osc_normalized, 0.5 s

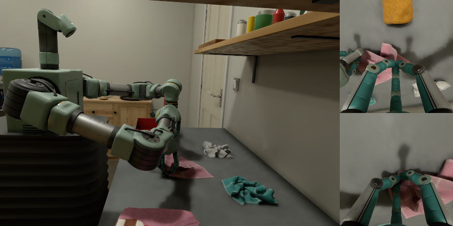R 462 -14 13, -1 0 -100, 75 66 -1, 7, tips 0 1 144, 14 9 145, -14 9 144. L 494 139 104, 0 -1 -100, -25 97 -1, 0, tips 0 7 147, 8 -6 147, -3 -4 146. Base. Camera 386 -898 443, 10 98 -20, 100 -9 4

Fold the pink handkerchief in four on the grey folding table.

[0.024, -0.059, 0.183, -0.002, -0.008, 0.069, 1.00, 0.000, 0.000, 0.000, 0.000, 0.000, 0.000, 0.000, 0.000, 0.000, 0.002, -0.056, 0.123, 0.018, 0.009, 0.036, 0.92, 0.000, 0.000, 0.000, 0.000, 0.000, 0.000, 0.000, 0.000, 0.000, 0.000, 0.000, 0.000]
